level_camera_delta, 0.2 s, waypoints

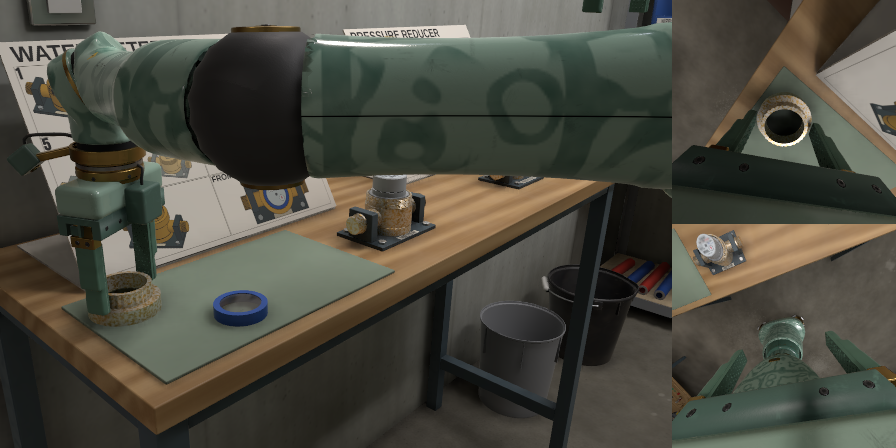R 338 1 788, 0 100 0, 75 0 67, 110. L -218 289 589, 0 100 1, 28 -1 96, 74. Base. Camera 319, 1 35 94, 100 -2 0

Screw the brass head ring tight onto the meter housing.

R500500500 L500500500500500500476 B500500500
